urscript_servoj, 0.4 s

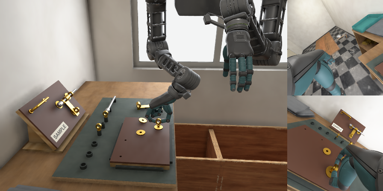R joints -15 1 -22 103 -41 -102 110, 327 -225 63, 3 -3 -100, -3 -100 3, 9, tips 18 29 107, 19 63 109, 6 45 63, -10 42 56. L joints 20 -4 -38 110 -13 -99 34, 494 -10 319, 0 0 -100, -100 0 0, 96, tips 15 12 123, 21 -106 124, 4 -106 125, -13 -107 122. Torso joints 571. Camera 1132 -194 547, -91 -10 -41, -10 99 -2
servoj([-0.2582, 0.0258, -0.3803, 1.7980, -0.7081, -1.7832, 1.9278]) # right
rq_move(231) # right
set_thumb([0.018, 0.029, 0.107]) # right
set_index([0.019, 0.063, 0.109]) # right
set_middle([0.006, 0.045, 0.063]) # right
set_ring([-0.010, 0.042, 0.056]) # right
servoj([0.3557, -0.0644, -0.6630, 1.9258, -0.2296, -1.7281, 0.5950]) # left
rq_move(0) # left
set_thumb([0.015, 0.012, 0.123]) # left
set_index([0.021, -0.106, 0.124]) # left
set_middle([0.004, -0.106, 0.125]) # left
set_ring([-0.013, -0.107, 0.122]) # left
set_torso([0.571])

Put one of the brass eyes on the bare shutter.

servoj([-0.2561, 0.0234, -0.3781, 1.7770, -0.7069, -1.7676, 1.9381]) # right
rq_move(255) # right
set_thumb([0.018, 0.040, 0.102]) # right
set_index([0.020, 0.049, 0.102]) # right
set_ring([-0.010, 0.043, 0.056]) # right
